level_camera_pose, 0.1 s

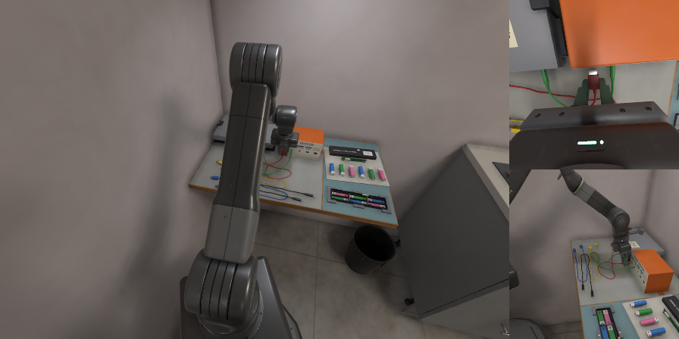R 130 659 752, 5 97 22, 97 0 -24, 19. Camera 1516, 0 72 70, 100 0 0
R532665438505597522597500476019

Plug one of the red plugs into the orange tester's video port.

R533665440505597522597500476000
